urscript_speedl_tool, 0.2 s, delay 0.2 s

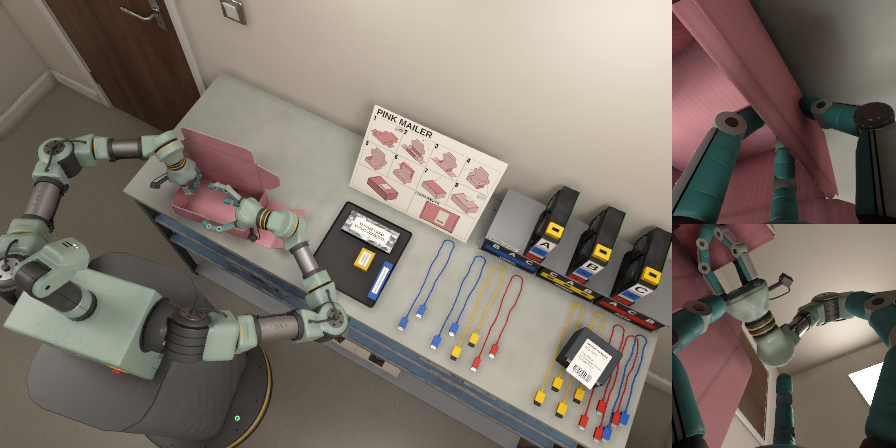R -350 1309 657, -92 15 37, -33 -79 -51, 107, tips 0 -62 146, 57 31 145, -50 29 147. L -472 1452 785, 4 100 -2, -93 5 36, 6, tips 0 23 144, 5 -2 146, -5 -2 146. Base. Camera 1492, 0 91 41, 100 0 0

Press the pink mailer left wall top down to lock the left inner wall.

speedl(in_tool([0.034, 0.003, 0.274, 0.00, 0.00, 0.00]), a=5) # right
rq_move(74) # right
set_thumb([0.000, 0.000, 0.000]) # right
set_index([0.000, 0.000, 0.000]) # right
set_middle([0.000, 0.000, 0.000]) # right
speedl(in_tool([-0.003, 0.001, 0.002, 0.00, 0.00, 0.00]), a=5) # left
rq_move(208) # left
set_thumb([0.000, 0.000, 0.000]) # left
set_index([0.000, 0.000, 0.000]) # left
set_middle([0.000, 0.000, 0.000]) # left
set_base([0.000, 0.000, 0.00])
